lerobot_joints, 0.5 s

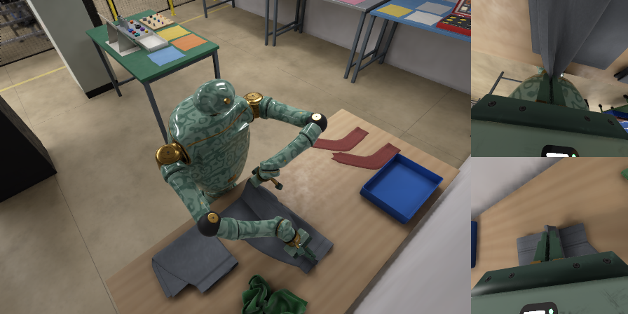R joints 87 13 -107 71 53 -44 107, 666 -14 853, 64 27 -71, 1 -94 -35, 4. L joints 103 19 -103 117 142 -91 117, 281 37 954, -44 1 -90, -1 -100 0, 4. Torso joints 306. Base. Camera 801 -478 1975, -52 41 -75, 67 74 -6
{"right_j1.pos": 86.9, "right_j2.pos": 13.4, "right_j3.pos": -107.3, "right_j4.pos": 71.0, "right_j5.pos": 53.4, "right_j6.pos": -44.2, "right_j7.pos": 106.6, "right_grip.pos": 4, "left_j1.pos": 103.3, "left_j2.pos": 19.2, "left_j3.pos": -103.1, "left_j4.pos": 116.6, "left_j5.pos": 142.5, "left_j6.pos": -91.2, "left_j7.pos": 117.2, "left_grip.pos": 3, "t1.pos": 305.6, "forward.pos": 0.0, "left.pos": 0.0, "turn_left.pos": 0.0}

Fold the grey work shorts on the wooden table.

{"right_j1.pos": 82.2, "right_j2.pos": 16.5, "right_j3.pos": -104.7, "right_j4.pos": 70.3, "right_j5.pos": 45.9, "right_j6.pos": -35.7, "right_j7.pos": 107.7, "right_grip.pos": 2, "left_j1.pos": 99.4, "left_j2.pos": 12.9, "left_j3.pos": -104.4, "left_j4.pos": 112.1, "left_j5.pos": 137.8, "left_j6.pos": -88.2, "left_j7.pos": 117.9, "left_grip.pos": 2, "t1.pos": 305.6, "forward.pos": 0.0, "left.pos": 0.2, "turn_left.pos": 0.0}
